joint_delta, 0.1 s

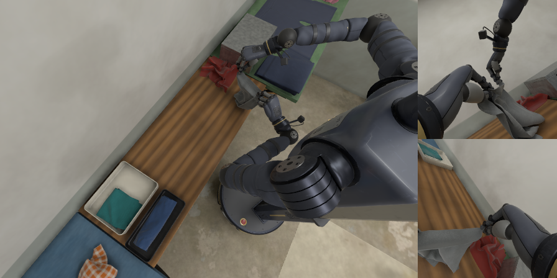R joints 72 51 -91 105 80 -26 -6, 539 -96 200, 14 23 -96, 52 81 27, 0, tips 14 47 125, 24 50 126, 4 44 124, -10 43 56, -22 42 51. L joints 21 8 -94 100 -82 -91 89, 389 -86 185, 91 -5 -42, -42 3 -91, 0, tips 14 -39 125, 22 -49 125, 8 -50 126, -11 -43 56, -22 -42 51. Torso joints 797. Base. Camera 155 435 876, 27 -28 -92, -60 -80 7

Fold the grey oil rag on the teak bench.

R475516535496678527292500t504523490i496488495m501493496r500500500l500500500 L497508501542489492467500t503474489i497512495m496513493r500500500l500500500 B500500500
